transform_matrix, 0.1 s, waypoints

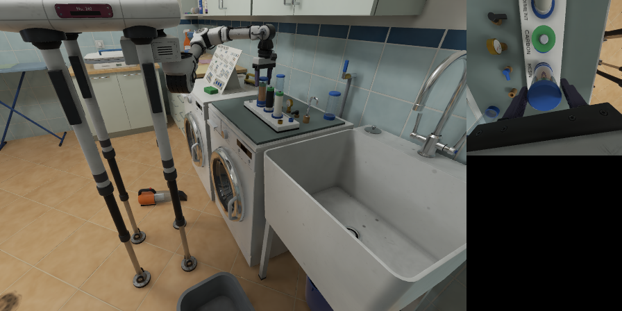R 648 -11 1013, -2 0 -100, -98 -20 2, 64. Base. Camera 78 -1023 1307, 31 78 -53, 93 -38 -1
matrix: 0.203 -0.979 -0.023 0.648 -0.979 -0.203 -0.003 -0.011 -0.002 0.023 -1.000 1.013; gripper: 0.064
base: 0.000 0.000 0.000

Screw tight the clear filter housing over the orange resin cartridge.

matrix: 0.802 -0.597 -0.019 0.649 -0.597 -0.802 -0.005 -0.011 -0.012 0.015 -1.000 1.014
